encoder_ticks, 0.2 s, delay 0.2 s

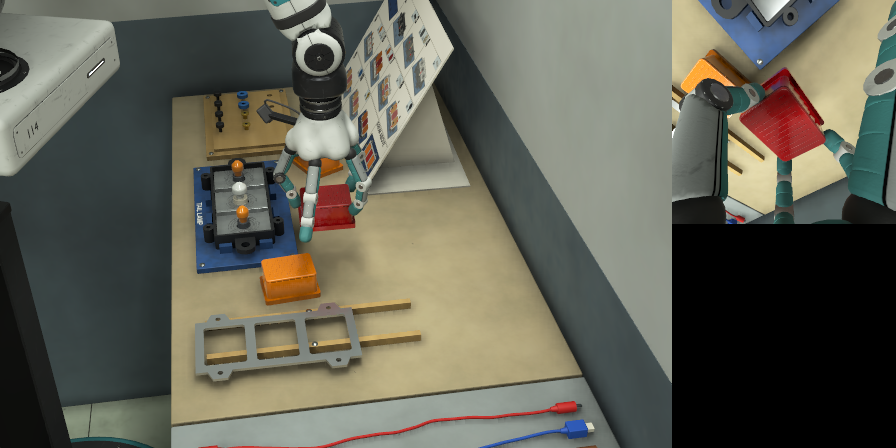R joints -23 39 117 7 24 -2, 479 189 118, -1 5 -100, 95 32 1, 80, tips 0 -43 149, 112 -36 130, 30 41 149, -29 41 148, -112 -36 130. Torso joints 858. Base. Camera 802 -985 901, -21 80 -57, 97 23 -3
1789,2496,3374,2124,2318,2023,80,0,-43,149,112,-36,130,30,41,149,-29,41,148,-112,-36,130,858,0,0,2048

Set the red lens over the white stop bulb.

1664,2425,3494,2174,2265,2078,65,0,-37,148,114,-37,128,27,37,148,-25,35,148,-114,-37,128,858,0,0,2048
